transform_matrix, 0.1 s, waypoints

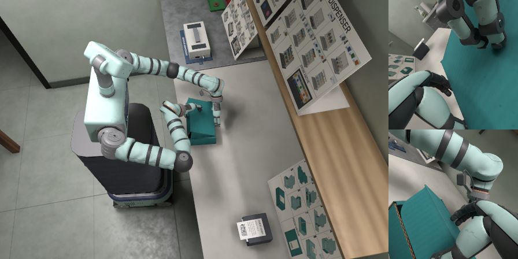R 422 41 119, 18 10 -98, 88 43 20, 63, tips 14 0 104, 18 75 105, 3 76 105. L 544 32 54, 0 0 -100, -7 100 0, 60, tips 12 -3 105, 18 -76 105, 3 -76 105. Base. Camera 449 -852 1526, -2 49 -87, 100 -5 -4
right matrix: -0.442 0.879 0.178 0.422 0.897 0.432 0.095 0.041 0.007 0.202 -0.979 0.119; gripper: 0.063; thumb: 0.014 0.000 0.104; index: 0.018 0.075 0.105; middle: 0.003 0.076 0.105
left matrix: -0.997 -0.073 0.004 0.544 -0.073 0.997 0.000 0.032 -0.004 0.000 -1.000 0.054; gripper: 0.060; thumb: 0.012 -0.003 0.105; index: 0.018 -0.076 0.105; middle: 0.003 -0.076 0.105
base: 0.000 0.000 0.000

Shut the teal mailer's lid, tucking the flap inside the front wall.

right matrix: -0.443 0.855 0.269 0.420 0.897 0.422 0.132 0.039 -0.001 0.300 -0.954 0.106; gripper: 0.048; thumb: 0.012 0.006 0.105; index: 0.018 0.076 0.105
left matrix: -0.997 -0.072 0.004 0.544 -0.072 0.997 0.000 0.032 -0.004 0.000 -1.000 0.054; thumb: 0.013 -0.003 0.105; middle: 0.004 -0.076 0.105
base: 0.000 0.000 -0.001
